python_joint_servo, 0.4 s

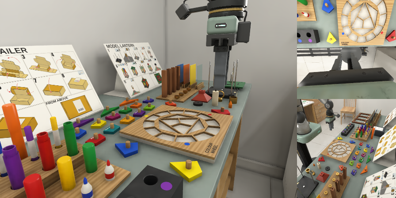R joints 12 4 27 136 -3 41 15, 354 81 958, 0 -1 -100, 6 -100 1, 28. Torso joints 504. Base. Camera 284 486 1040, 50 -81 -29, -85 -52 -3
arm.servo_j([0.206, 0.076, 0.475, 2.369, -0.061, 0.710, 0.257])
arm.gripper.move(0.028)
torso.move(0.504)
base.move(0.000, 0.000, 0.000)

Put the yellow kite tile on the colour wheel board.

arm.servo_j([-0.003, 0.344, 0.456, 2.290, -0.279, 0.559, 0.578])
